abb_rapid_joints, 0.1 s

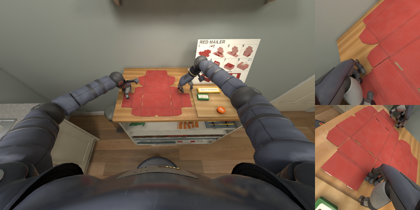R joints 65 23 -67 46 81 -77 -74, 633 -217 904, 0 -34 -94, -1 94 -34, 42, tips 15 19 125, 21 75 126, 4 75 125, -12 76 122, -27 78 109. L joints 55 37 -71 81 47 -66 46, 598 203 886, -24 0 -97, -97 -1 24, 32, tips 16 -15 108, 15 -81 109, 6 -44 74, -10 -40 66, -22 -39 60. Torso joints 797. Base. Head 0 57. Camera 120 0 1495, 54 0 -84, 0 -100 0
T_ROB_R: MoveAbsJ [64.7,22.8,-66.7,46.0,81.0,-77.4,-73.6], vmax, fine, tool0;
T_ROB_R: g_MoveTo 41.6;
T_ROB_R: Set_thumb [14.8,18.7,124.5];
T_ROB_R: Set_index [20.7,75.3,125.8];
T_ROB_R: Set_middle [4.1,75.3,125.4];
T_ROB_R: Set_ring [-12.4,75.6,121.8];
T_ROB_R: Set_little [-27.5,78.0,109.1];
T_ROB_L: MoveAbsJ [55.3,36.6,-70.7,81.1,46.7,-66.4,46.4], vmax, fine, tool0;
T_ROB_L: g_MoveTo 32.2;
T_ROB_L: Set_thumb [15.6,-14.9,108.0];
T_ROB_L: Set_index [15.3,-80.7,108.9];
T_ROB_L: Set_middle [6.4,-43.5,74.0];
T_ROB_L: Set_ring [-9.8,-39.8,66.0];
T_ROB_L: Set_little [-21.6,-39.1,59.6];
Set_torso [797.0];
Set_base [0.0,0.0,0.0];
Set_head [-0.1,57.2];

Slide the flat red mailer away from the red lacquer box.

T_ROB_R: MoveAbsJ [63.1,25.7,-66.7,52.1,80.6,-77.5,-70.4], vmax, fine, tool0;
T_ROB_R: g_MoveTo 42.2;
T_ROB_R: Set_thumb [15.3,18.1,123.8];
T_ROB_R: Set_index [20.9,77.3,126.1];
T_ROB_R: Set_middle [4.1,75.1,125.9];
T_ROB_R: Set_ring [-12.4,75.4,121.7];
T_ROB_R: Set_little [-27.4,77.9,109.1];
T_ROB_L: MoveAbsJ [54.4,38.0,-70.6,84.1,46.1,-67.3,48.0], vmax, fine, tool0;
T_ROB_L: g_MoveTo 32.3;
T_ROB_L: Set_thumb [15.5,-14.7,108.0];
T_ROB_L: Set_index [14.8,-81.0,109.2];
T_ROB_L: Set_middle [6.4,-43.5,74.1];
T_ROB_L: Set_ring [-9.9,-40.0,66.0];
T_ROB_L: Set_little [-21.3,-39.4,59.7];
